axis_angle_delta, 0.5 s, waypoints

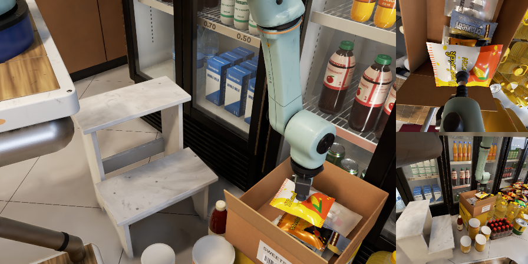R 830 -156 516, 9 -1 -100, 69 -72 7, 0. Camera 333 -555 1145, 37 71 -60, 89 -46 1

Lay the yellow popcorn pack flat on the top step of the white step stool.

position: -3.6 10.6 7.9; rotation: -0.07 -0.87 0.48 21.4
